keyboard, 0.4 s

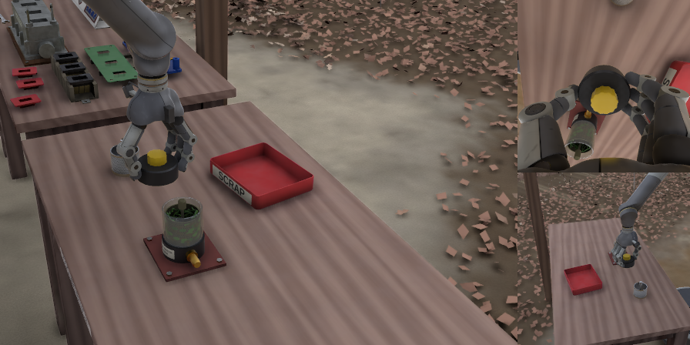R -199 710 1246, -1 100 -1, 76 1 65, 83, tips 0 -53 176, 30 44 178, 0 53 178, -30 44 178. Base. Camera 821, 1 50 86, 100 -3 0

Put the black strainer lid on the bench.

> a1 f68 w2 e10 x15
